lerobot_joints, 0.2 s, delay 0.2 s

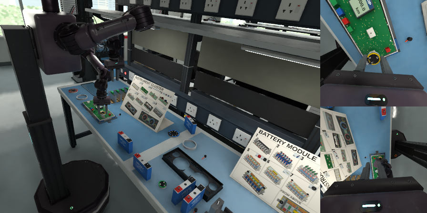R joints 116 33 -111 133 -71 12 99, 324 -98 342, -1 0 -100, -100 1 1, 20. L joints 54 15 -104 96 -69 -37 47, 274 2 64, -1 -1 -100, 86 -51 0, 39. Torso joints 854. Base. Camera -199 -1078 764, 61 63 -48, 75 -65 9
{"right_j1.pos": 115.9, "right_j2.pos": 32.6, "right_j3.pos": -110.6, "right_j4.pos": 133.3, "right_j5.pos": -70.9, "right_j6.pos": 11.9, "right_j7.pos": 99.3, "right_grip.pos": 19, "left_j1.pos": 53.8, "left_j2.pos": 15.0, "left_j3.pos": -103.9, "left_j4.pos": 95.6, "left_j5.pos": -68.6, "left_j6.pos": -36.7, "left_j7.pos": 47.2, "left_grip.pos": 35, "t1.pos": 853.9, "forward.pos": 0.0, "left.pos": 0.0, "turn_left.pos": 0.0}

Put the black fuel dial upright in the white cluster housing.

{"right_j1.pos": 115.9, "right_j2.pos": 32.6, "right_j3.pos": -110.6, "right_j4.pos": 133.3, "right_j5.pos": -70.9, "right_j6.pos": 11.9, "right_j7.pos": 99.3, "right_grip.pos": 19, "left_j1.pos": 52.2, "left_j2.pos": 14.6, "left_j3.pos": -105.3, "left_j4.pos": 92.3, "left_j5.pos": -64.3, "left_j6.pos": -37.0, "left_j7.pos": 43.3, "left_grip.pos": 27, "t1.pos": 853.9, "forward.pos": 0.2, "left.pos": 0.2, "turn_left.pos": 0.0}
